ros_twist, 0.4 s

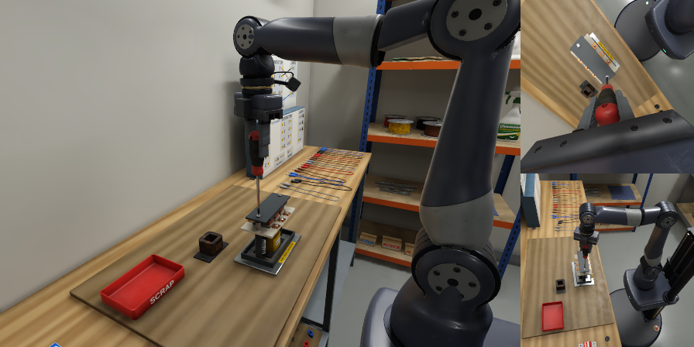R 445 -52 321, 0 0 -100, -89 46 0, 31. Base. Camera 194 477 489, 39 -85 -36, -91 -42 -1

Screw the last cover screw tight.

twist: {linear: {x: 0.002, y: -0.001, z: -0.001}, angular: {x: 0.00, y: 0.01, z: 2.17}}
gripper: {position: 0.001}
cmd_vel: {linear: {x: 0.000, y: 0.000}, angular: {z: 0.000}}
